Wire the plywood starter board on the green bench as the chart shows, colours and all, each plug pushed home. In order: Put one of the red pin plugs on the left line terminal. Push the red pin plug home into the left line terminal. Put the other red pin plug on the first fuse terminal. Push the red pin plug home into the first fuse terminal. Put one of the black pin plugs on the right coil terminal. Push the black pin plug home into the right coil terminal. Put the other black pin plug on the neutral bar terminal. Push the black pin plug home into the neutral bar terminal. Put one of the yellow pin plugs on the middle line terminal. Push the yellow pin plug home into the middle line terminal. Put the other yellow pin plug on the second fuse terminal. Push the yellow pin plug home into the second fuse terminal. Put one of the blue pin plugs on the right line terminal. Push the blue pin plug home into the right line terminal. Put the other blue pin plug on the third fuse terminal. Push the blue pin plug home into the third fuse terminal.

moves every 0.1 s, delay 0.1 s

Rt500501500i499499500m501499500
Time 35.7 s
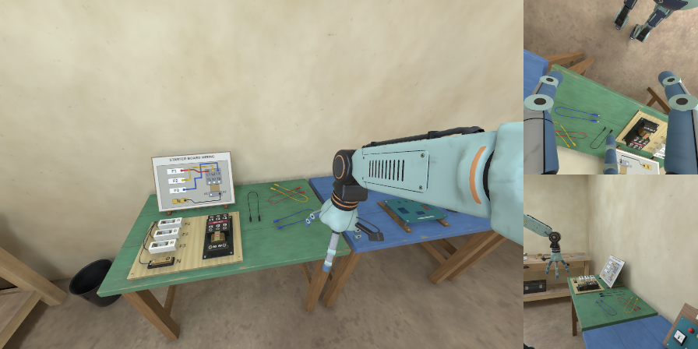C534 R549608326500600499401500488142t500418647i571541647m429541647e551510248 E493534

Rt500502500i495497501m505497501
Rt500520506i482489506m518489506
Rt500527507i482490505m518490505
Rt500527506i481489504m519490504
Rt500531501i481489502m519489502
Rt500534496i481489501m519489501
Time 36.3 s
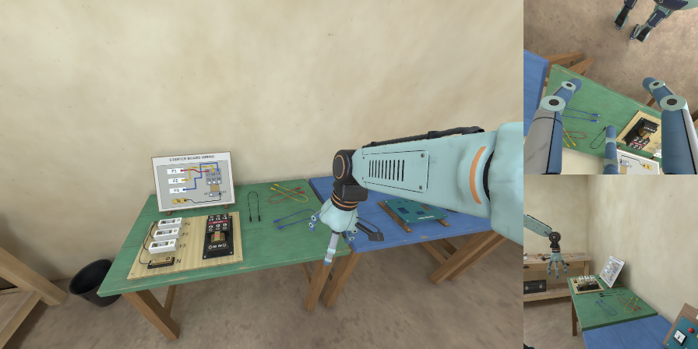C534 R549608327500600499401500488091t500450654i548528652m452528652e551510248 E493534

Rt500534492i481489499m518489499
Rt500532488i482490498m518489498
Rt500530484i482490496m518490496
Rt500528481i485491495m516491495
Rt500524479i489493496m512494496
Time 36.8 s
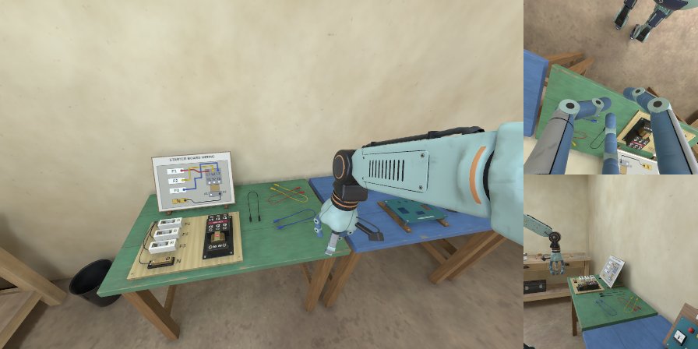C534 R549608327500600499401500488023t500497639i524514650m476514650e551510248 E493534

Rt500519481
Rt500516483
Rt500513481m501499499 B503501502
B512503507
Rt500504492 B524505513
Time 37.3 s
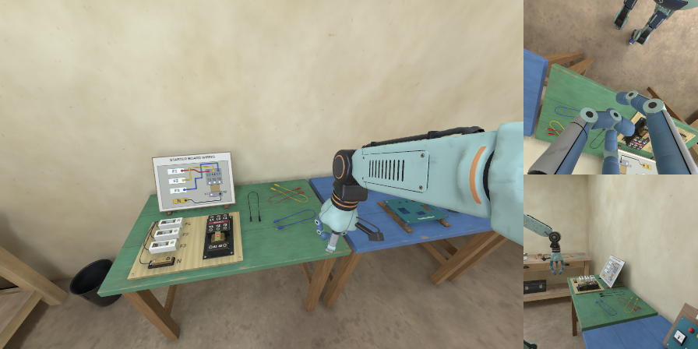C534 R549608327500600500401500488025t500527607i516508647m485509647e550510249 E493534

Rt500501495 B536508519
Rt500500496 B546511524
Rt500500496 B554513528
Rt500500496 B558514531
Rt500500498 B561515533
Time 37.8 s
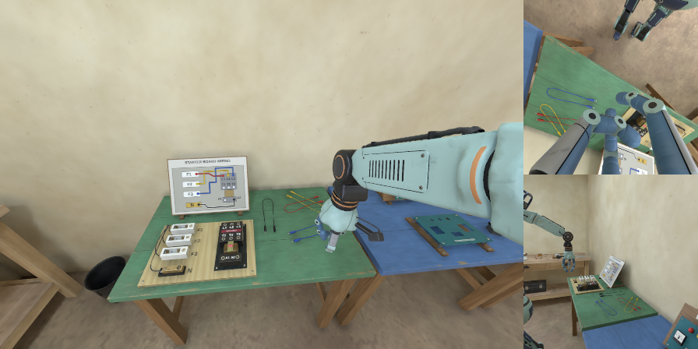C534 R549608327500600499401500488026t500528601i516508647m485509646e552510245 E493534

B562515533
Rt500500501 B560514532
B555513530
Rt500500501 B548512526
Rt500500502 B539510521
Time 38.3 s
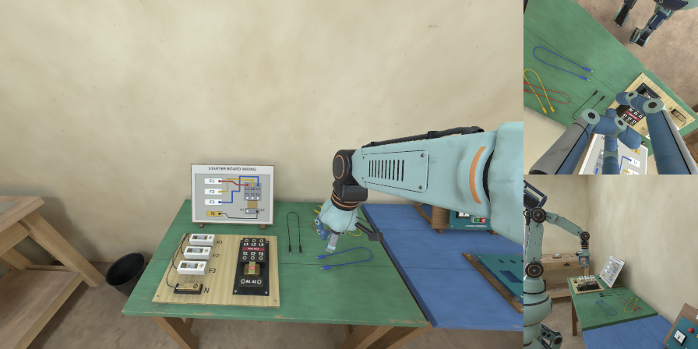C534 R549608326500600499401500488026t500528600i516508647m485509646e552510244 E493534

Rt500500502 B529507516
Rt500500502 B517503509
hold
hold
hold
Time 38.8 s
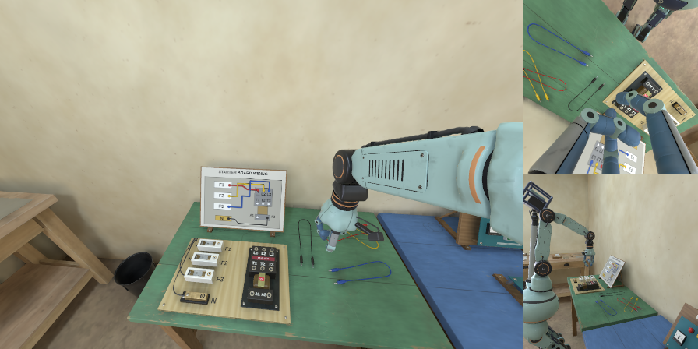C534 R549608326500600499401500488026t500528602i516508647m485509646e551510247 E493534

hold
hold
hold
hold
hold
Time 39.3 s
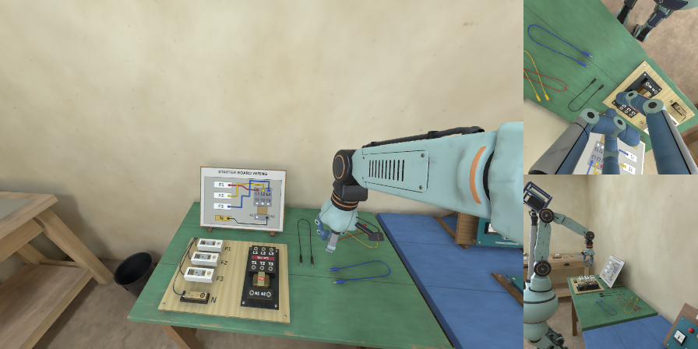C534 R549608327500600499401500488026t500528602i516508647m485509646e551510248 E493534

E492512
E476536
E458561
E451572
E459559
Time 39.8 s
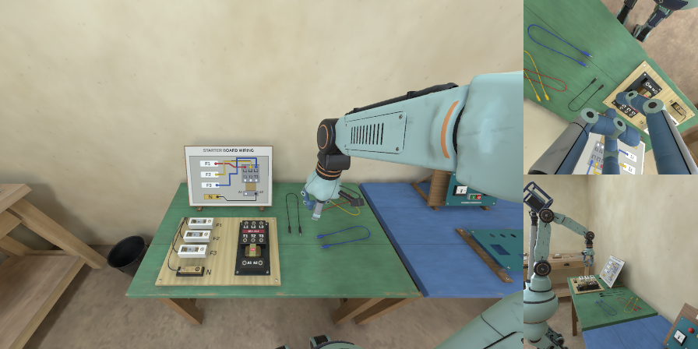C544 R538605333500600499403500477026t500528602i516508647m485509646e548506255 E487544

hold
hold
hold
hold
hold
hold
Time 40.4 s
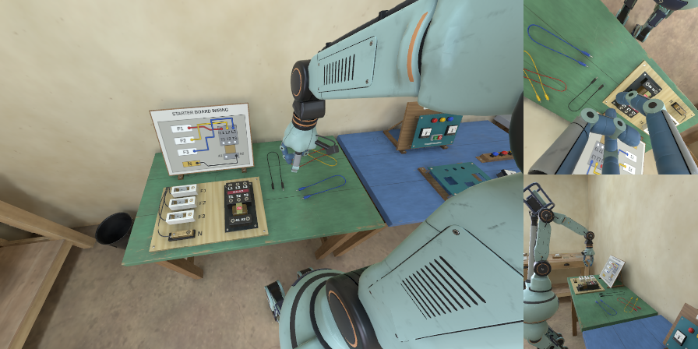C553 R526601340500600499406500466026t500528602i516508647m485509646e545503263 E480553

hold
R500487500
R502476502500500499500
R509486512502500493500
R516504523505500487500
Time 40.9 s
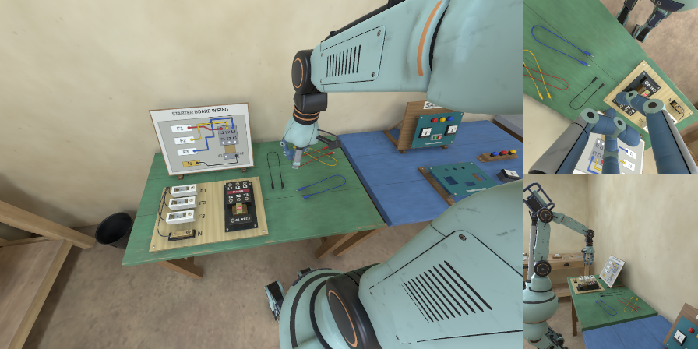C553 R527595341502600500406502466026t500528602i516508647m485509646e545503262 E480553

R521518532505500486500
R525524535505500488500
R526527535504500490500
R525528534504500491500
R526530534504500491500
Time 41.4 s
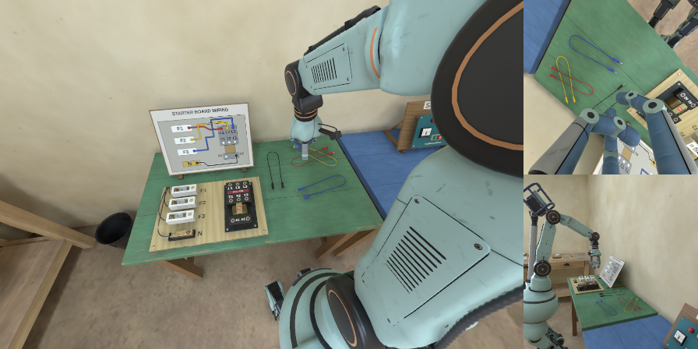C553 R538604356522597507409523466026t500528603i516508647m485509646e542506275 E480553

R525530534504499492500
R525530534504499493500
R525531533504500493500
R526532533503500492500
R525532533503500492500
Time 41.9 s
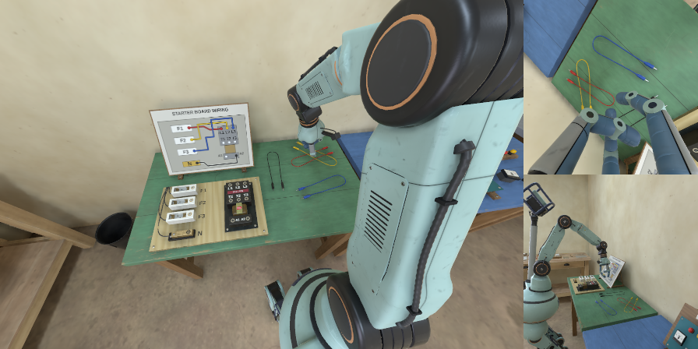C553 R554622377537592513414539468026t500528602i515508647m485509646e540517300 E480553

R525532533504500493500
R525532533504499493500
R525532531504499492500
R525533531504500492500
R524533531503500492500
